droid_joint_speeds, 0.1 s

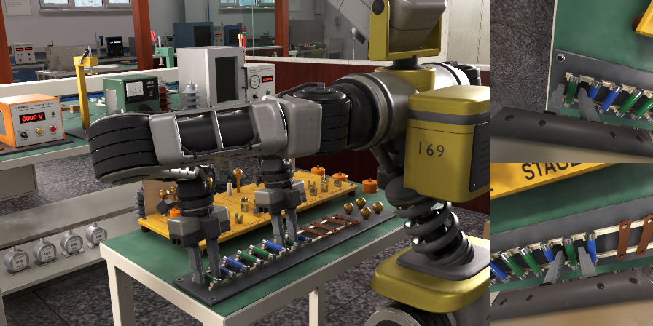R joints 78 1 -100 101 86 -81 100, 264 73 21, -17 0 -98, 1 -100 0, 27. L joints 94 77 -119 131 -98 76 -125, 262 294 21, -18 0 -98, 1 -100 -1, 27. Torso joints 387. Base. Camera -460 820 483, 73 -63 -27, -66 -75 -3

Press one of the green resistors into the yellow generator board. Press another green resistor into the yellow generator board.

[-0.01, 0.00, -0.01, 0.01, -0.01, 0.01, 0.01, 0.75, 0.00, 0.00, 0.00, 0.00, 0.00, 0.00, 0.00, 0.75, 0.000, 0.000, 0.000, 0.00]
